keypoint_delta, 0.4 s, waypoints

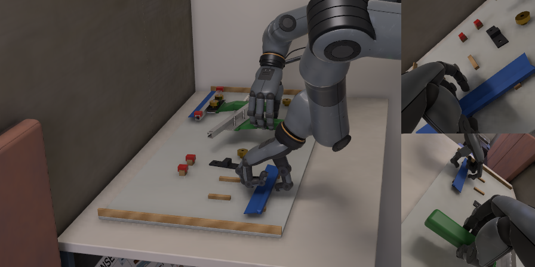R 148 582 1574, 1 100 -1, -45 0 -89, 21, tips 17 27 123, 25 65 125, 6 65 125, -14 65 121. L 107 634 1295, 2 100 0, 96 -2 -29, 29, tips 17 -15 108, 27 -77 109, 6 -44 75, -13 -40 67. Camera 650, -2 36 93, 100 5 0

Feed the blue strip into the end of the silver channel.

R501499500492501487505501513t508550470i497466483m500483492r501491497 L500509499505501499496500502t500500500i500500500m500500500r500500500
